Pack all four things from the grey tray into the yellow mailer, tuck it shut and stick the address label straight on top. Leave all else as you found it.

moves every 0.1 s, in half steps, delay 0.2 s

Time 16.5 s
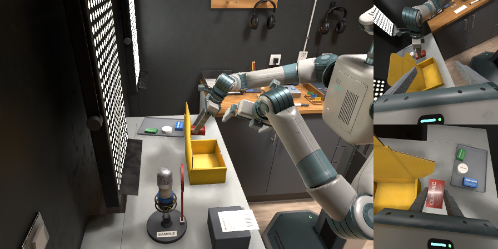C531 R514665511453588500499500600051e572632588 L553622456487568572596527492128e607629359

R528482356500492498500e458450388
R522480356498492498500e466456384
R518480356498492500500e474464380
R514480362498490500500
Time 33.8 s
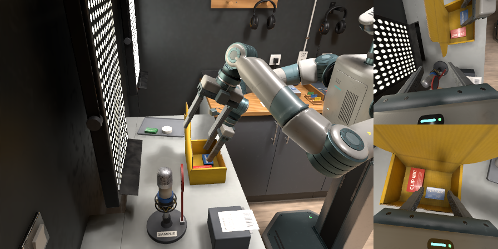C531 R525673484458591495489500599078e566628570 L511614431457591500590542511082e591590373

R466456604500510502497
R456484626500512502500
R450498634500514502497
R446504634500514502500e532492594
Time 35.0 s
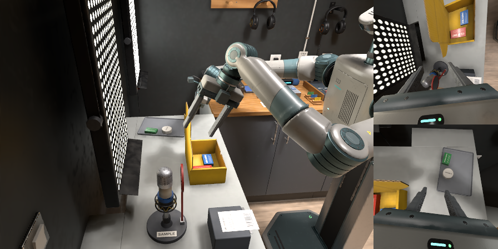C531 R497663536456590504509500600060e575619601 L511614431457590500590542511082e591590373

R366510530500514506500
R366516520502512504500
R370520514502512506500
R390516508502510504500
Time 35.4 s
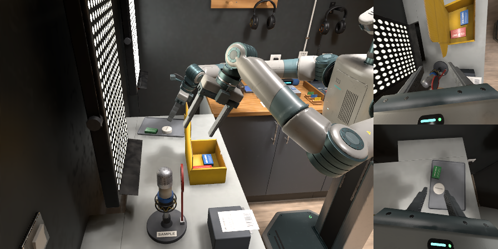C531 R476665544456589507517501599057e570618591 L511614431457590500590542511082e591590373

R418512504500508504500
R454504500
R480498498500502504500
hold
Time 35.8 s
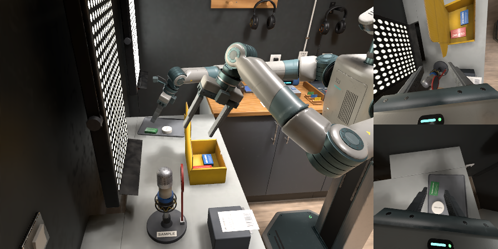C531 R458668546456589510522500597057e564615576 L511614431458591500590542511082e591590373

hold
hold
hold
hold
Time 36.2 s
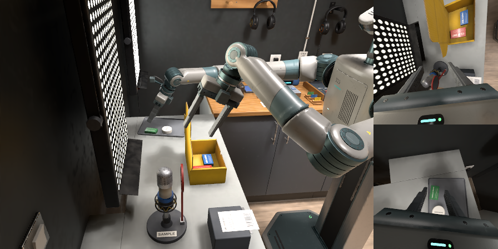C531 R456668546454588510523501597057e564615575 L511614431457590500590542511082e591590373

hold
R504498498
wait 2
R500518500
R496538500502500500500
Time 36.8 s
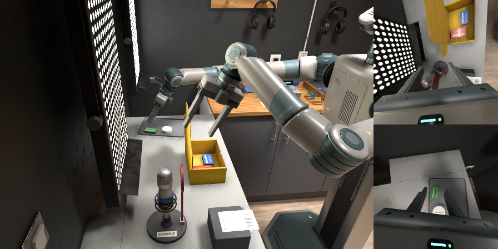C531 R456668545454588510523501597057e564615575 L511614431457591500590542511082e591590373

R494562502
R492572502
R494568504
R498558502
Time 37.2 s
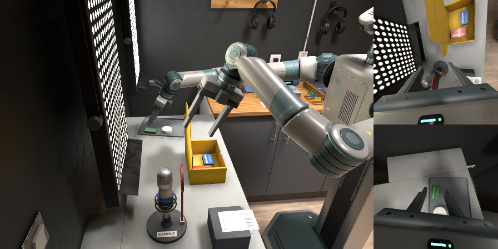C531 R455675545454588511523500597057e564618572 L511614431457591500590542511082e591590373

R502534502
hold
hold
hold
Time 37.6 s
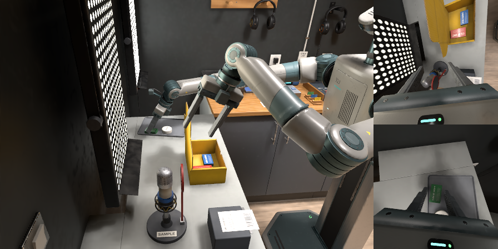C531 R454684545454588511523500597057e564622570 L511614431458591500590542511082e591590373

R504498500500500500497
hold
R504498500500500500497
R504496500500500500497
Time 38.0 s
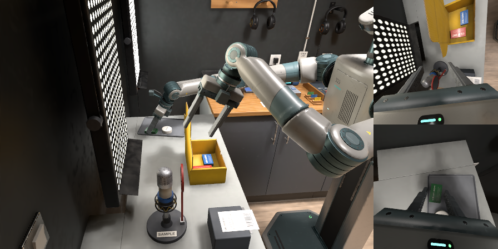C531 R454685545454588511523500597054e564622570 L511614431457591500590542511082e591590373

R504496500500500500497
R504496500500500500497
R504498500500500500497
R504498500500500500497
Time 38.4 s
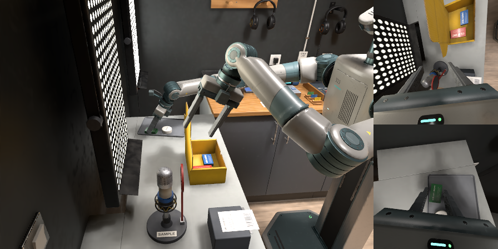C531 R454685545454588511523500597048e564622570 L511614431457591500590542511082e591590373

R504498500500500500497
R504498500500500500497
R504496500500500500497
R504496500500500502497
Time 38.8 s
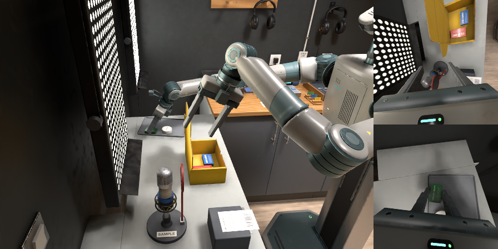C531 R454685545455588511523499597042e564622570 L511614431457591500590542511082e591590373

R504496500500500502497
R504498502500500500497
hold
R502498502500500500497
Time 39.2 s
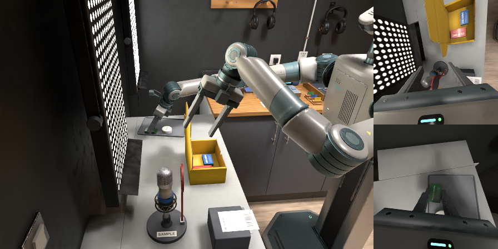C531 R454685545454588511523500597037e565622570 L511614431457591500590542511082e591590373

hold
hold
R504498500
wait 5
R504498502
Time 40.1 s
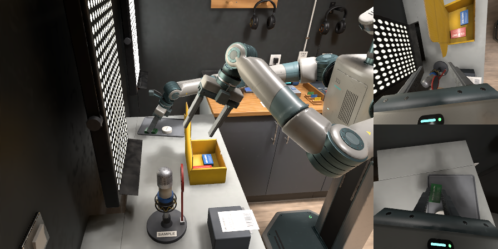C531 R454685545454588511523500597037e564622570 L511614431457591500590542511082e591590373

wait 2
R504480502
R508458502
R530430500500496500500
R560416496500494500500
R592416494500492500500
R614426492498490500500
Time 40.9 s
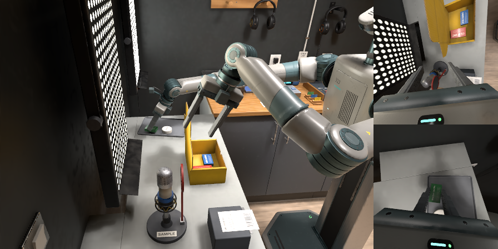C531 R456678545454588511522499598037e565619577 L511614431458591500590542511082e591590373

R626436488498490500500
R630444482500490498500
R630450474500490498500
R632454466500488498500
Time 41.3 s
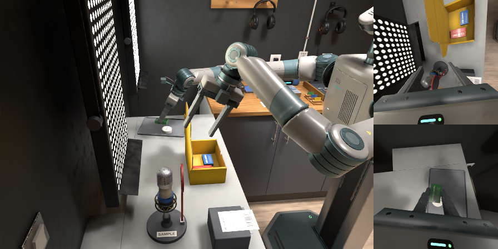C531 R474666544453588508517500599037e571618594 L511614431457591500590542511082e591590373

R630460454500488498500
R626466442500488498500
R616474424500490498500
R608482410500490498500
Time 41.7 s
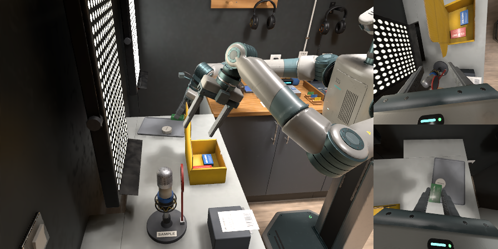C531 R494659538452588505511500599037e575618602 L511614431458591500590542511082e591590373

R594492392500490498500
R582500382500488498500e468506430
R566506372500488498500e464506416
R552506368500490498500
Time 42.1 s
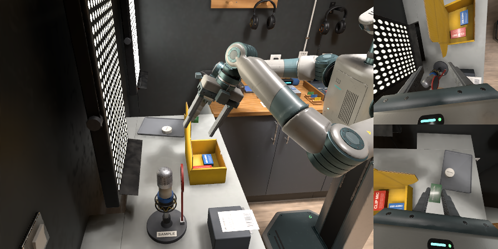C531 R511656523452588502505500600037e572619596 L511614431458591500590542511082e591590373

R538508364500490498500
R526506362500490498500
R518508360498488498500
R512506360498488500500
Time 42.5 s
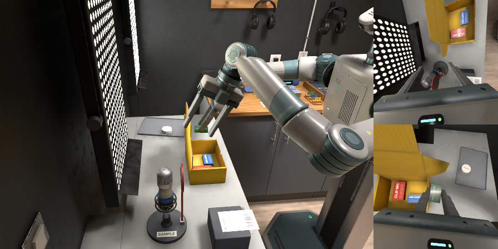C531 R519658501453588500499500600037e566620579 L511614431458591500590542511082e591590374

R508508362498488500500
R506508366498490502500
R506506388500492502500
R506504416500494502500
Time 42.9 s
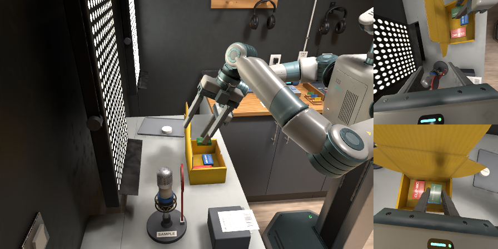C531 R520659478454589497492500600037e563620560 L511614431458591500590542511082e591590373

R504500452
R504500478498498500500
hold
hold
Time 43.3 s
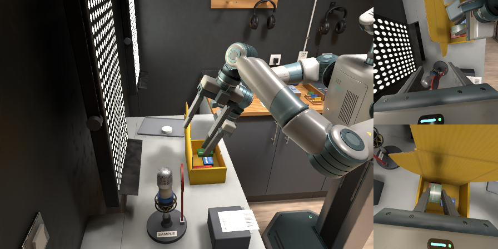C531 R521660464453588496489499599037e562620549 L511614431457591500590542511082e591590373

hold
hold
hold
hold
R500498504
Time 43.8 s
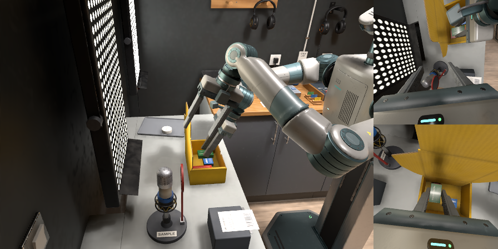C531 R521660464454588495489500599037e562620550 L511614431457591500590542511082e591590373

hold
hold
R502498504
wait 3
R500510500
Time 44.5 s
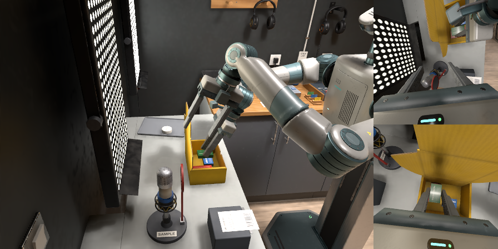C531 R521660464454588495489500599037e562620550 L511614431457591500590542511082e591590373

R496526498500500502500
R490550498
R486568498
R486570500
R490566502
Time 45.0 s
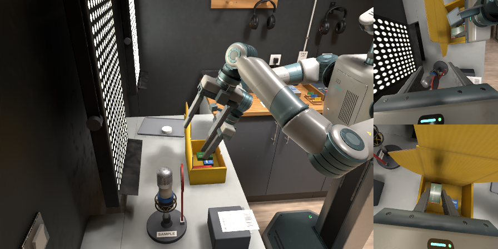C531 R519666464453588495489500599037e563623550 L511614431457591500590542511082e591590373

R496552502
R500540502
R500524502
hold
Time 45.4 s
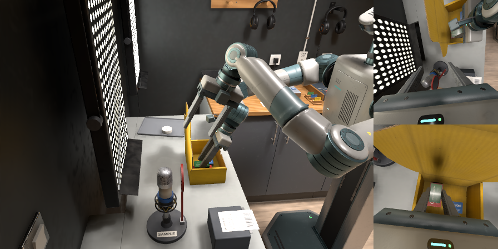C531 R518677464453588495489500599037e564629550 L511614431457591500590542511082e591590373

R502502502
hold
hold
R502498502500500500509
hold
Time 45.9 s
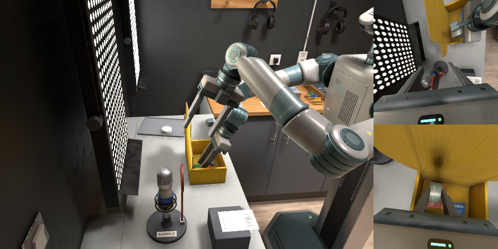C531 R517679464453588495489500599037e565630550 L511614431457590500590542511082e591590373

R502498502
hold
R504486502
R504468502500498500500
R508436504
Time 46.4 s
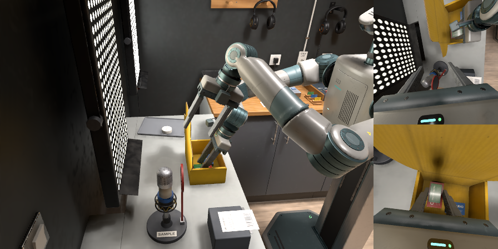C531 R517679464453588495489500599046e565630550 L511614431457591500590542511082e591590373

R516404508
R514398534500500498506
R506420574502502498500
R492452614502504498505
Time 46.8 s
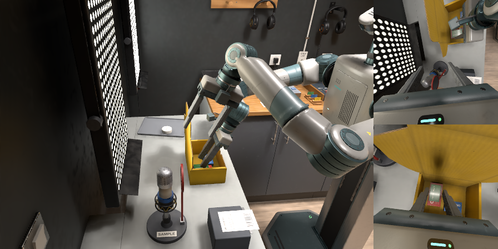C531 R519668464453588494488500599046e563623551 L511614431457591500590542511082e591590373

R484478636
R480492646500504498505
R478500646500504498500
R476504646500504498505
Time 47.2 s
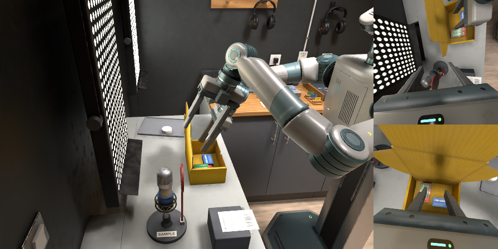C531 R517660482454588496490499599062e564621569 L511614431457590500590542511082e591590373

R476506644500504500500
R472508642500504500505
R466510642500504500500
R454512636500504498500
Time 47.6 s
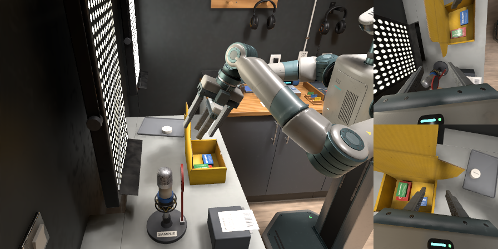C531 R513661505454589496492500600072e570621589 L511614431457591500590542511082e591590373

R438514628500504498500
R420516614502504498500
R404518600502506500500e512490526
R390516586
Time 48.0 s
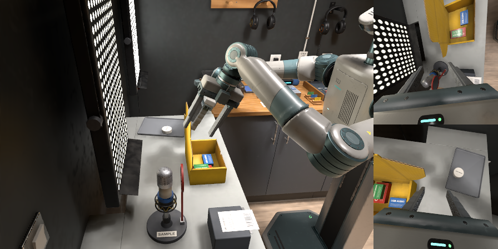C531 R505664528455589497494500600072e576621603 L511614431457590500590542511082e591590373

R382514576500504502500
R390512564500504500500
R410508548
R438504530
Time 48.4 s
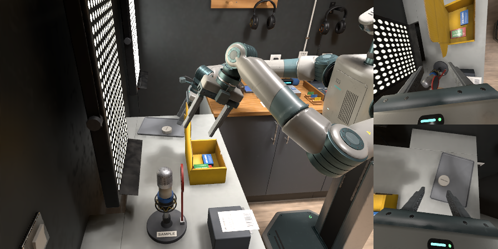C531 R487667542456590499496500600072e576619603 L511614431457590500590542511082e591590373

hold
hold
hold
hold
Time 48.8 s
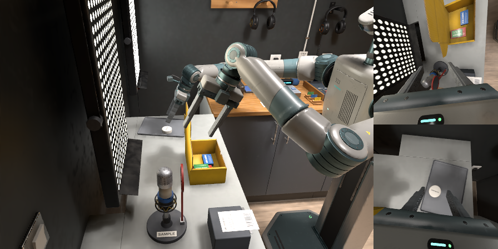C531 R477668548456590499497500600072e574619600 L511614431457591500590542511082e591590373

hold
hold
hold
R502496496
hold
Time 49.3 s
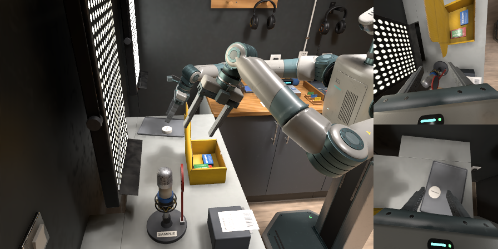C531 R477668548456590499497500600072e574619600 L511614431457591500590542511082e591590373

R502496496
hold
hold
hold
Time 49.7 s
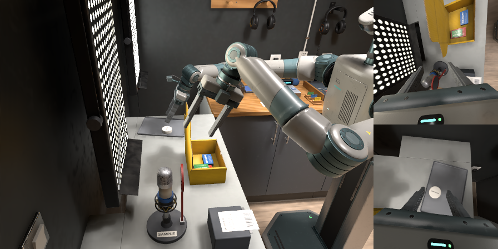C531 R477668547456590499497500600072e574619600 L511614431457591500590542511082e591590373

R500510500
R498524500
R496546500500502502500
R494558502
R494562502
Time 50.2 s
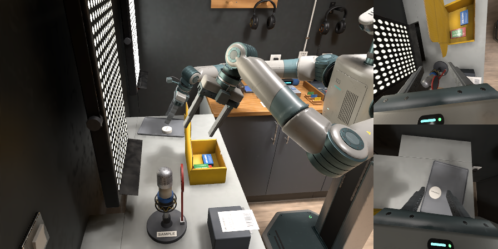C531 R476671547455590499498500600072e574620599 L511614431457591500590542511082e591590373

R496558502
R498548500
R500538498
R502522498
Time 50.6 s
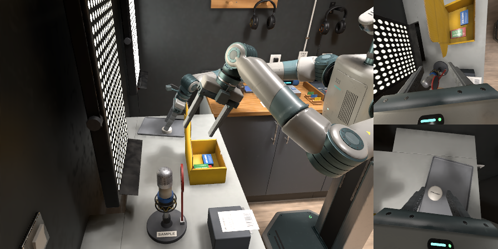C531 R475682548455589499498500600072e575625598 L511614431458591500590542511082e591590373

hold
R502500500
hold
R502498500500500500497
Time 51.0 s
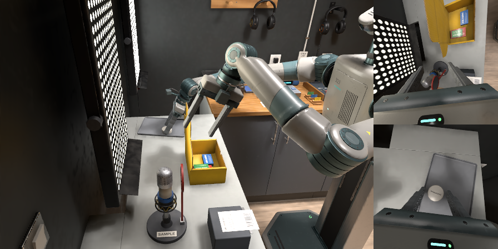C531 R475685547455589499498500600072e575627598 L511614431457591500590542511082e591590373

hold
R502498500500500500497
R502498500500500500497
R504496500500500500497
R504496500500500500497
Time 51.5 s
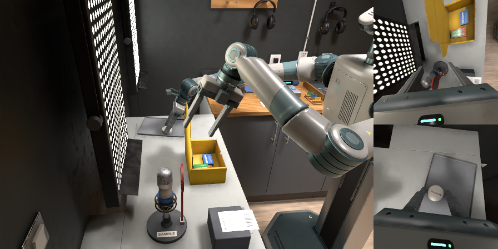C531 R475685547455589499498500600066e575627598 L511614431457591500590542511082e591590373

R504496500500500500497
R502498500500500500497
R502498500500500500497
R502498500500500500497
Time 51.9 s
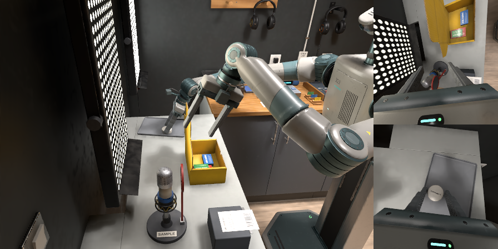C531 R475685548455589499498500600060e575627598 L511614431457591500590542511082e591590373

R502498498500500500497
R502498498500500500497
R502496500500500500497
R502496500500500502497
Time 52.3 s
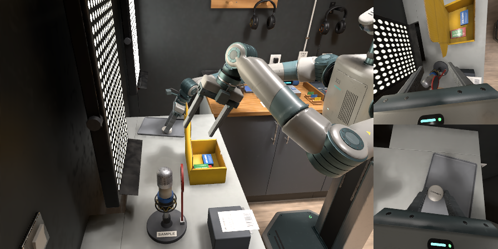C531 R475685547455589499498500600054e575627598 L511614431457591500590542511082e591590373

R502496500500500502497
hold
R504498500500500500497
hold
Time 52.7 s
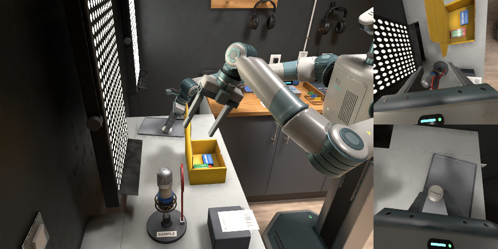C531 R475685547455589499498500600052e575627598 L511614431457591500590542511082e591590373

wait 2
R502476500
R506454496
R530428484
R560416466500498500500
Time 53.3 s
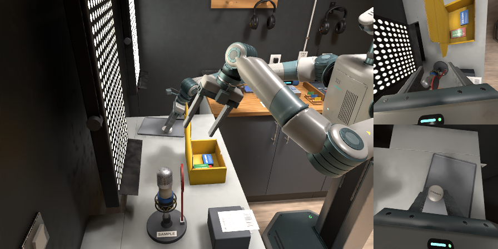C531 R475682547455589499498500600051e575626598 L511614431458591500590542511082e591590373

R590420450500496500500
R608432440
R616444430500496498500
R620452426500496498500
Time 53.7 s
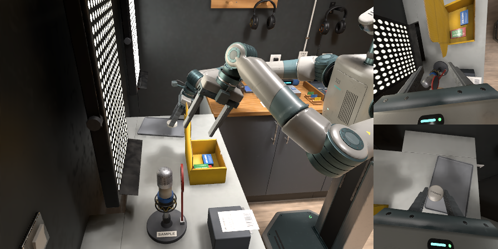C531 R486670541454589499497500600051e576622602 L511614431458591500590542511082e591590373

R618458418500494498500
R612464410
R598470394500494498500
R580478380e462494424
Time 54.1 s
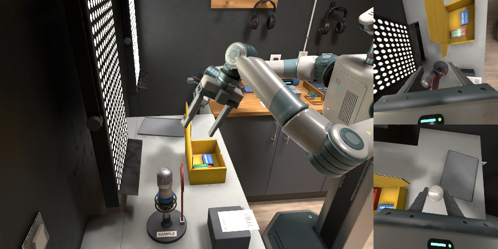C531 R505662528454589497494500600051e576620602 L511614431458591500590542511082e591590373

R558484366500494498500
R538488358
R524492354500494498500
R514500358
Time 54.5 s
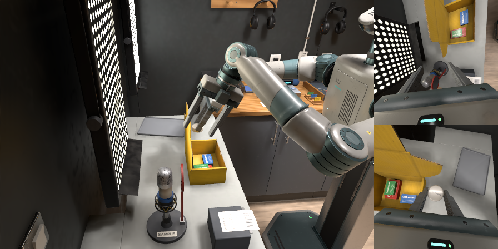C531 R515659507455589496492500600051e569620588 L511614431458591500590542511082e591590374

R508504380500496500500
R504506410
R502504448
hold
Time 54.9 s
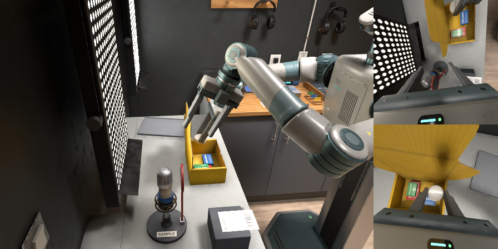C531 R517660486456590496490499599051e564620569 L511614431458591500590542511082e591590374

hold
hold
hold
hold
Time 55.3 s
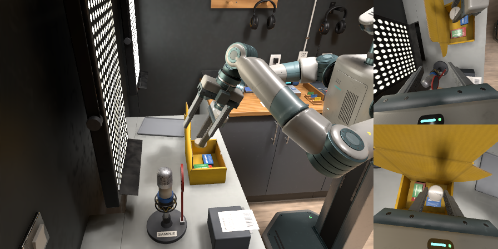C531 R516661483455589496489500599051e563620567 L511614431457591500590542511082e591590373

hold
hold
R502498504
hold
R502498504
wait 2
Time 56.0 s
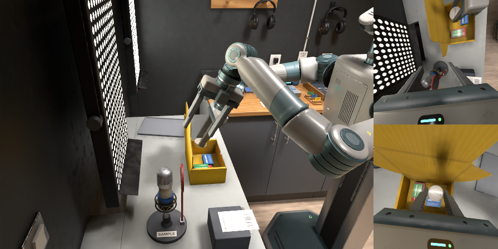C531 R516661483455589495489500599051e563620567 L511614431457591500590542511082e591590373

R496514500
R490536500500498500500
R482568498
R478588498
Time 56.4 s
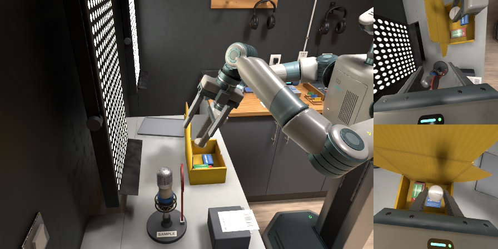C531 R516663483456589495489500599051e564621567 L511614431457591500590542511082e591590373

R480594498
R486588500
R494570500
R498552500
